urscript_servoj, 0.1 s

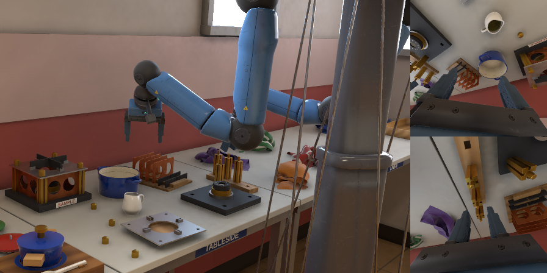R joints -35 21 77 -1 -78 4, 541 103 140, 29 18 -94, -52 85 0, 37. L joints 59 -6 127 24 -109 -58, 320 449 228, 42 -7 -91, 16 99 0, 86. Torso joints 781. Base. Camera -1261 707 613, 94 -27 -23, -26 -96 7
servoj([-0.6128, 0.3671, 1.3493, -0.0236, -1.3680, 0.0660]) # right
rq_move(155) # right
servoj([1.0339, -0.1107, 2.2164, 0.4266, -1.9052, -1.0080]) # left
rq_move(21) # left
set_torso([0.781])
set_base([0.000, 0.000, 0.0000])

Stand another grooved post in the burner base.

servoj([-0.6106, 0.3649, 1.3046, -0.0200, -1.3212, 0.0559]) # right
servoj([1.0330, -0.1103, 2.2159, 0.4260, -1.9051, -1.0074]) # left
set_base([0.000, 0.000, -0.0004])
